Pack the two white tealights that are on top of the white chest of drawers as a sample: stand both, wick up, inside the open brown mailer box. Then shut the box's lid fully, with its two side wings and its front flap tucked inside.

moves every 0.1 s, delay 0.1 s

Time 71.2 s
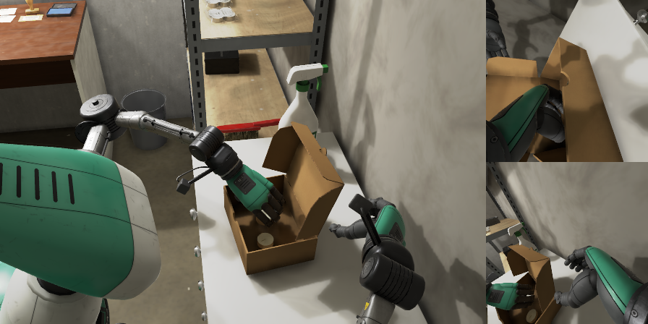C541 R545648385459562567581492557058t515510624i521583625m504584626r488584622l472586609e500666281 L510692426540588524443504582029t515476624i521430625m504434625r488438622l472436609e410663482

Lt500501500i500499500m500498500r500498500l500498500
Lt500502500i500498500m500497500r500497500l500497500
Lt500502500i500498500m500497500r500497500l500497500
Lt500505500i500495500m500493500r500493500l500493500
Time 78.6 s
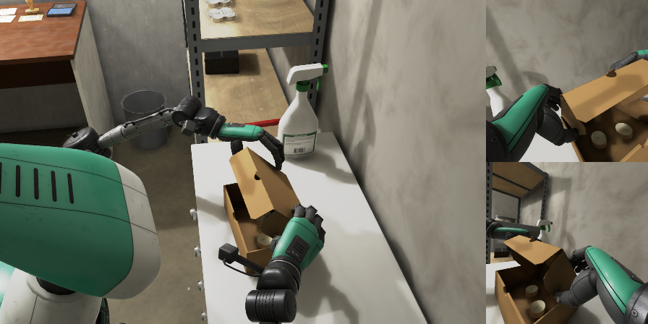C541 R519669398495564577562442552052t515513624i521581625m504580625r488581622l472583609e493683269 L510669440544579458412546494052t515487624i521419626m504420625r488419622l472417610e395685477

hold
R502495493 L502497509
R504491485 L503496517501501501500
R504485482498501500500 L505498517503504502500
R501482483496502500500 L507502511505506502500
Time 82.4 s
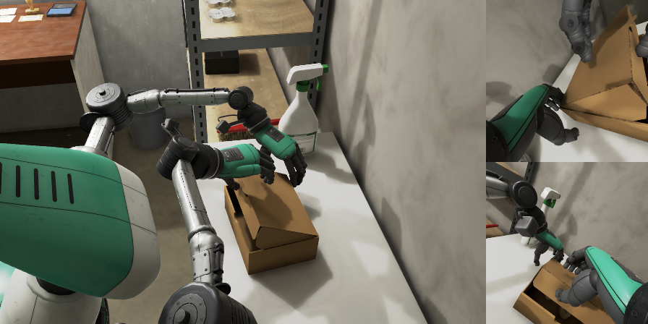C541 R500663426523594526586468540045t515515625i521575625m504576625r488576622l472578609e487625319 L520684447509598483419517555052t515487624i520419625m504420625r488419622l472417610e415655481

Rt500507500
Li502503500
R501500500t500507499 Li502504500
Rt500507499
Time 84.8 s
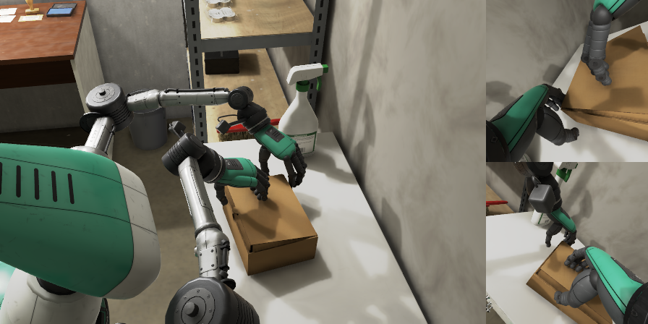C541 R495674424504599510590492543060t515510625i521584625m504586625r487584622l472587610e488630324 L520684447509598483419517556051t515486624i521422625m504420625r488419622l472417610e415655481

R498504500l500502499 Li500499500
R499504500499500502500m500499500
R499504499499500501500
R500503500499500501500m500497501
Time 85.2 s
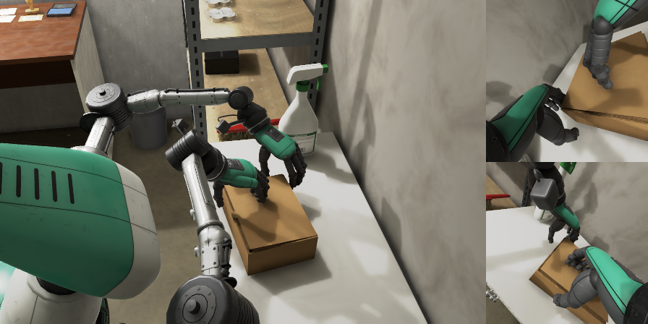C541 R494675424499600507590498543068t515506625i521588625m504591625r487588622l473587610e488631325 L520684447509598483419517556052t515486624i521420625m504420625r488419622l472417610e415655481

R500502500
R500501500m500498500
Rm500498500
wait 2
Rm500497500
R500502500
R500503500
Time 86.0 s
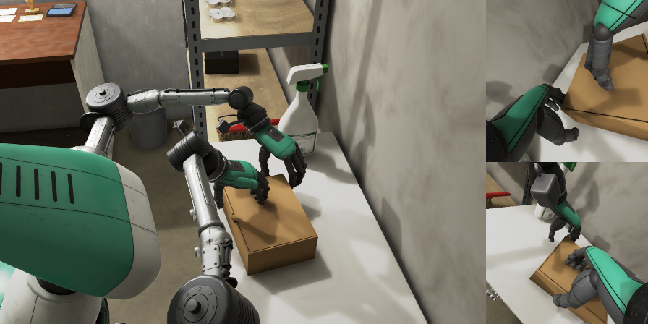C541 R494676424499600506590498543067t515506625i521588625m504588625r487588622l473587610e488631325 L520684447509598483419517556052t515486624i521420625m504420625r488419622l472417610e415655481

R499504499
R499505499
R500500500500500500500
hold
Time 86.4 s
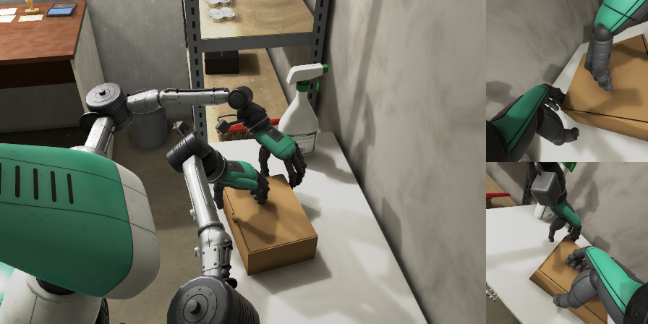C541 R494676424500600506590498543067t515506625i521588625m504588625r487588622l473587610e488631325 L520684447509598483419517556052t515486624i521420625m504420625r488419622l472417610e415655481

hold
hold
hold
hold
R499496500499500501500
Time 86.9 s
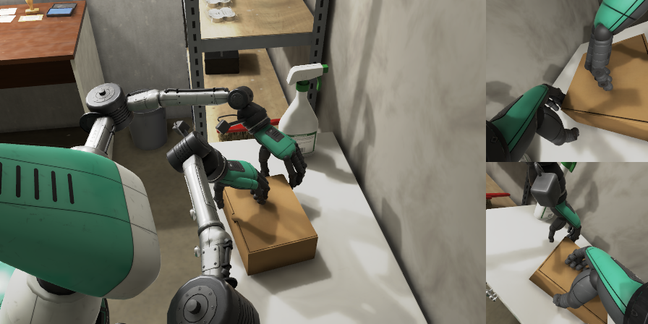C541 R494676424500600506590498543067t515506625i521588625m504587625r487588622l473587610e488631325 L520684447509598483419517556052t515486624i521420625m504420625r488419622l472417610e415655481

R499493499
R499493500500501501500m500500501
Rm500501500
hold
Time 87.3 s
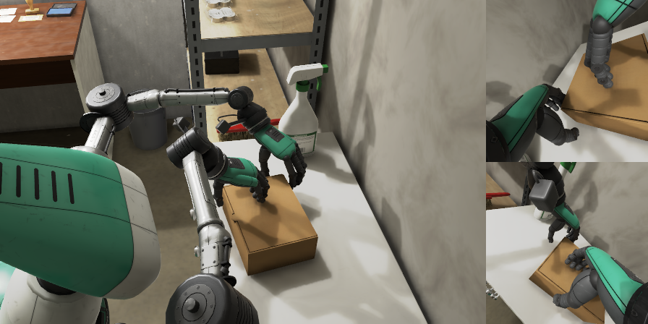C541 R494674424498600506591499542066t515506625i521588625m504587626r487588622l473587610e488630326 L520684447509598483419517556052t515486624i521420625m504420625r488419622l472417610e415655481

hold
R500489499m500501500e495490497 L503491507
R501478496t500497500i500503500m500504500r500503500l499506498e492483494 L504482514500498500500
R504470487t500492500i500509500m500509500r500509500l499510497e494481485 L497469516498495500500
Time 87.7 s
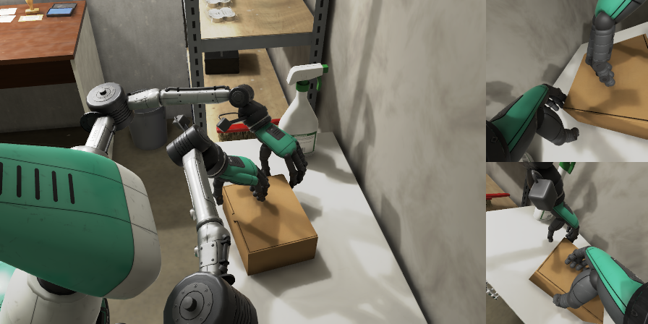C541 R494672424498600506591499542067t515506625i521588625m504588625r487588622l473587610e487629326 L521682448509598483419517555052t515486624i521420625m504420625r488419622l472417610e416654481

R506470477t500488500i500512500m500513500r500512500l499513495 L486462514497492501500t500503500i500497500m500497500r500497500l500497500
R509469469 L478457512497490501500t500509500i500492500m500492500r500492500l501494500
R510469467 L476457511497489502500t500510500i500490500m500490500r500490500l501494499
R510473469m500501500r500502500 L477460510497490502500
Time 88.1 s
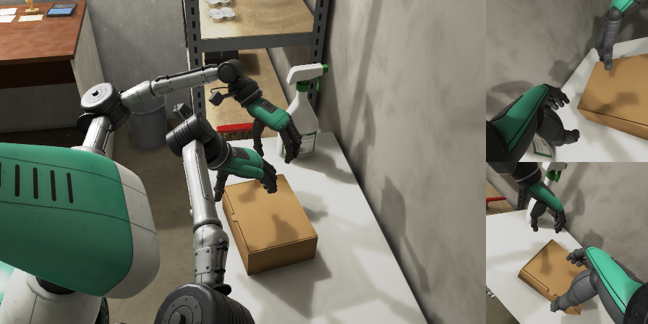C541 R497659414499600506591499542092t515493625i521600625m504601626r487600622l472600605e486623318 L515667454511597480413519545062t515492624i521414625m504414625r488414622l472412609e413655481

R508477473 L479465509497491501500l500497499
R507481478 L483471508498492501500
R505484483 L487478506498494501500
R503491490 L493486503
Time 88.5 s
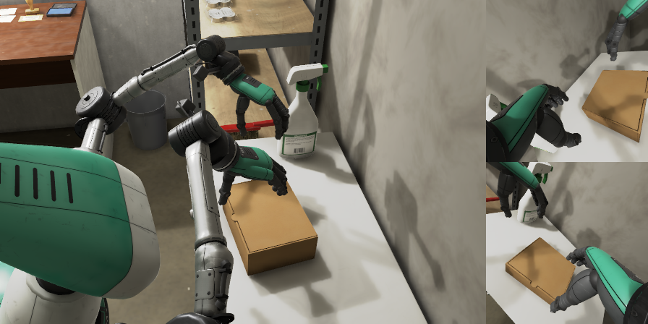C541 R500650404498600506591499542093t515493625i521600625m504601626r487602622l472600604e487621307 L507653458512597478407519533072t515497624i521409625m504409625r488409622l473409608e410657481

L497495501
hold
hold
hold
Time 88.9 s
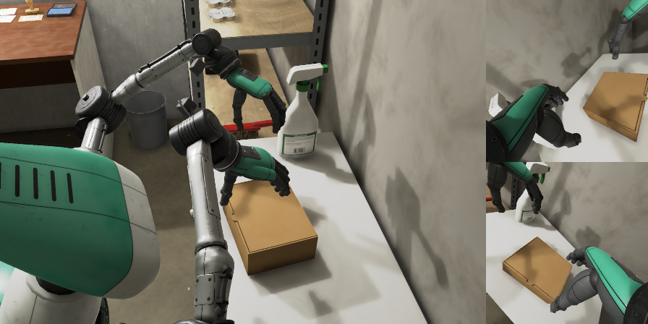C541 R501649402498600506591499542093t515493625i521600625m504601626r487602622l472600604e487621305 L506651458512597477407519532072t515497624i521409625m504409625r488409622l472408608e409657481

hold
hold
hold
hold
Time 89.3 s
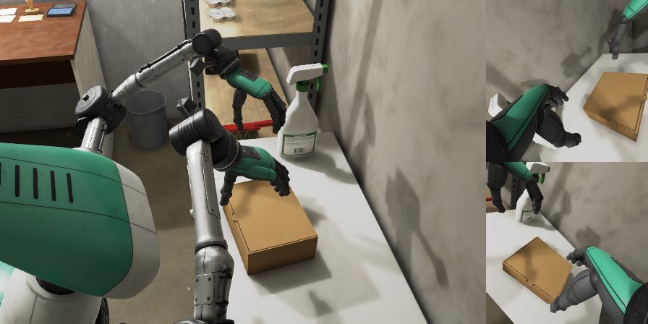C541 R501649402498600506591499542093t515493625i521600625m504601626r487602622l472600604e487621305 L506651458512597477407519532072t515497624i521409625m504409625r488409622l472408608e409657481

hold
hold
hold
hold
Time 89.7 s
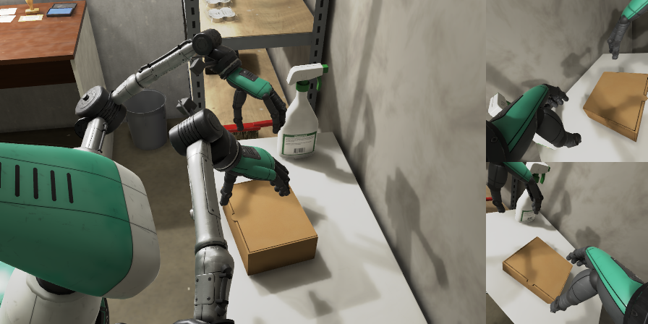C541 R501649402498600506591499542093t515493625i521600625m504601626r487602622l472600604e487621305 L506651458512597477407519532072t515497624i521409625m504409625r488409622l472408608e409657481

done
